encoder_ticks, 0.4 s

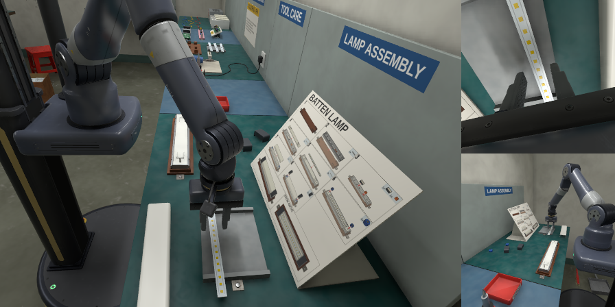R joints 48 56 78 0 46 40, 401 -374 43, 1 0 -100, -100 -3 -1, 38. Torso joints 536. Base. Camera 348 -779 527, 15 81 -57, 99 -12 9
2591,2681,2939,2054,2570,2503,38,536,0,0,2048

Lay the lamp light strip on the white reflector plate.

2605,2722,2893,2047,2572,2488,38,536,0,0,2048
